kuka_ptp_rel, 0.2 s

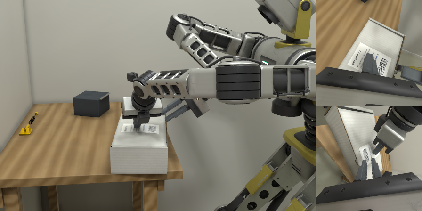R joints 107 7 -110 126 -130 99 39, 411 -13 125, 81 -9 -58, 58 -7 81, 14. L joints 97 29 -106 89 -60 40 -36, 500 -23 97, 10 -67 -74, -99 -14 0, 0. Torso joints 288. Base. Camera 562 1063 485, -11 -95 -29, -99 11 1

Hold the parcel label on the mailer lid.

R: PTP_REL {A1 3.69, A2 7.95, A3 4.36, A4 3.01, A5 3.86, A6 -2.95, A7 -4.73}
R: GRIP(50.0)
L: PTP_REL {A1 1.47, A2 -0.37, A3 0.05, A4 -0.77, A5 1.59, A6 1.04, A7 -0.42}
L: GRIP(0.2)
SET_torso({t1 -1.1})
